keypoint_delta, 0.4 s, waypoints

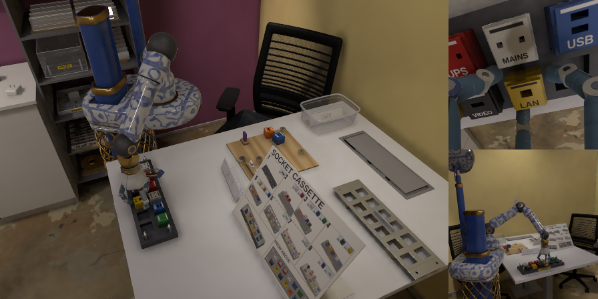R -317 918 823, 2 100 -1, -37 0 -93, 53, tips 0 -34 147, 30 17 147, -30 17 146. Base. Camera 962, -1 64 77, 100 2 0

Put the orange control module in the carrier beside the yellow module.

R501486502502499503499499495t500500500i500500500m500500500 B500500500
